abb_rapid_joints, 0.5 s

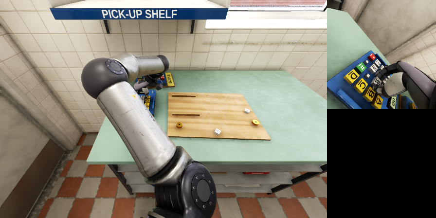R joints 127 12 -77 94 86 -88 -122, 372 -481 48, 0 0 -100, 93 36 0, 16, tips 12 26 104, 20 54 105, 5 54 105, -9 36 47. Torso joints 583. Base. Head -67 45. Camera 82 -77 459, 28 -65 -70, -92 -39 0
MoveAbsJ [127.0,12.3,-76.6,93.8,85.5,-88.1,-122.3], vmax, fine, tool0;
g_MoveTo 15.8;
Set_thumb [11.8,25.6,104.1];
Set_index [19.9,53.8,105.2];
Set_middle [4.7,54.2,104.8];
Set_ring [-8.8,35.9,46.9];
Set_torso [582.6];
Set_base [0.0,0.0,0.0];
Set_head [-66.9,44.6];

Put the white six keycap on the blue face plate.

MoveAbsJ [127.2,12.3,-76.8,93.7,85.3,-88.2,-122.1], vmax, fine, tool0;
g_MoveTo 31.8;
Set_thumb [12.3,16.8,104.1];
Set_index [19.8,61.9,105.2];
Set_middle [4.7,62.6,104.8];
Set_ring [-8.8,34.9,49.9];
